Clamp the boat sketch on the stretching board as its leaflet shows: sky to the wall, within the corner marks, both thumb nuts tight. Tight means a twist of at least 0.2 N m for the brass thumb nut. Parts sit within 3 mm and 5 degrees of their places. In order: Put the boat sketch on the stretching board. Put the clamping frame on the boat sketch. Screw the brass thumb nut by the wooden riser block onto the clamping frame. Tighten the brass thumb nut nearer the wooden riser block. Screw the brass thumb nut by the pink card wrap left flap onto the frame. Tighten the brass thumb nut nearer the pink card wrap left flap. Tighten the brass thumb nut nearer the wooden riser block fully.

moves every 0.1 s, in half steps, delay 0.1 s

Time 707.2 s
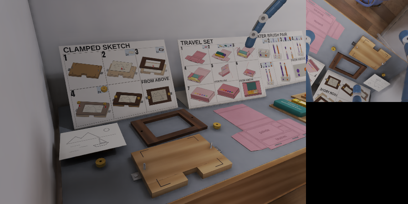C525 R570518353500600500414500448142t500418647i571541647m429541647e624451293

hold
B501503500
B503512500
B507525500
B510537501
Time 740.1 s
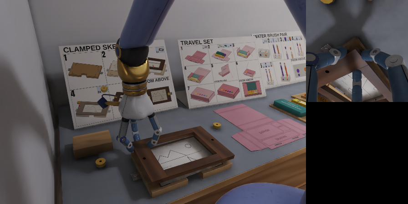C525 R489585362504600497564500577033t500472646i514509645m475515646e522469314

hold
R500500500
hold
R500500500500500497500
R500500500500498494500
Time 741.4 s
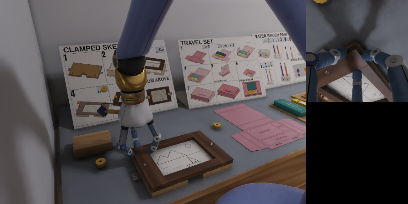C525 R489591362506600497563498577033t500472645i514509645m475515646e519472316

hold
hold
R500500500500500500500t499512496i491495496m516488492
Rt500501500i499500500m500500501
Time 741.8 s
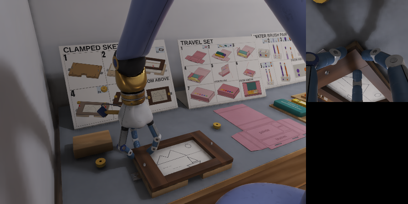C525 R489591362506600497563498577033t500472645i514509646m475515646e519472316

Rt500499500i501500500m499500500
Rt500499500i501501500m499500500
Rt500498499i501501499m499500499
Rt500498500i502501500m498501500
Rt500491500i512507500m493504500
Rt500491501i516509501m491505500
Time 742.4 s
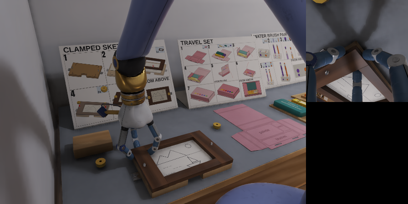C525 R489591362506600497563498577040t500469646i516510646m472517646e519472316

Rt500494501m495502500
Rt500500501m500499500
R500492500
R500480500t500501500m502499500
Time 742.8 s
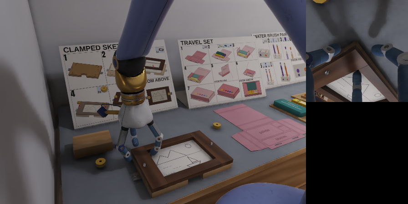C525 R489591362506600497563498577061t500461647i531519646m465520647e519472316

R499464499i501500500
R491450497500496500500
R481454494500488500500t500505500i496497500m504498500
R471470490501476501500
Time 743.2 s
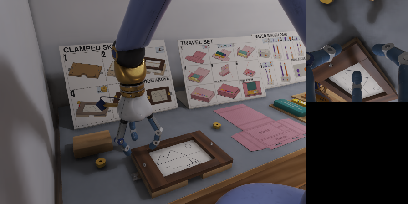C525 R489584361506600497563498578060t500462647i532519646m467519647e521469314

R467488488501466501500t500505500m504497500
R467496488500462503500t500504500i496498500m504497500
R470498488500462503500t500504499i496497499m505497499
R471498490500462503500t500511496i486492495m514492495
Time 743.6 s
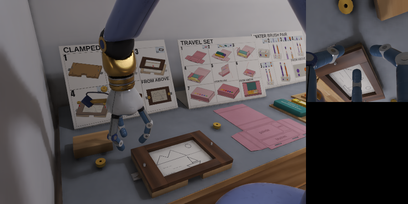C525 R482580359505600499544498590049t500468647i528516646m471516647e522468312

R473500491500462503500t500503499i497498499m503498499
R474502492500462503500t500497501i503502501m497502501
R474500492500462503500i506504503
R473500491500462503500
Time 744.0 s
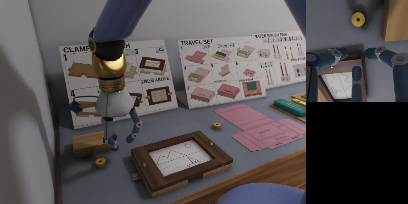C525 R477580357504600501518499598036t500473645i522513645m477513645e521469313

R473502491500462503500m499501501
R473504491499462501500i501500500
R471506490497462503500
R471512490499462504500
